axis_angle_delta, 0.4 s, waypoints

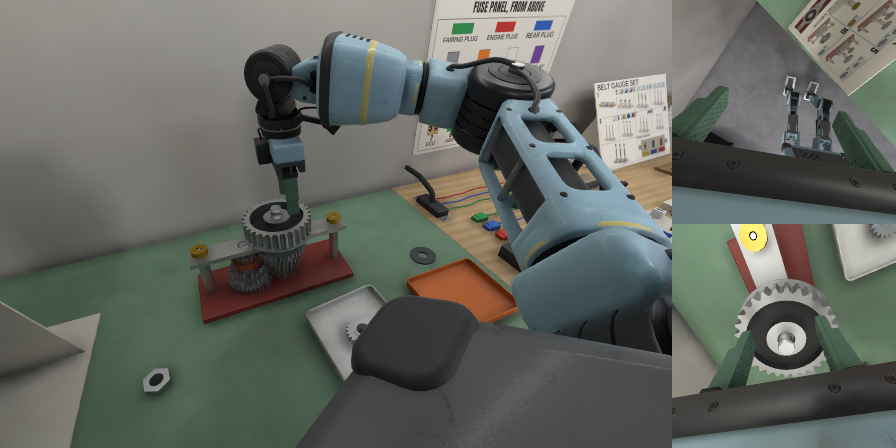R 518 -419 199, 0 -1 -100, -82 57 -1, 63. L 425 260 399, 0 0 -100, 0 -100 0, 110. Base. Head -54 36. Camera 154 -71 495, 48 -65 -58, -81 -59 0

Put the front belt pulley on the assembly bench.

right position: 1.6 2.0 0.4; rotation: 0.06 -0.08 1.00 5.0
left position: 0.0 0.0 -0.1; rotation: -0.47 0.86 0.19 0.1
base: 0.0 0.0 0.0
head: 0.1 0.0
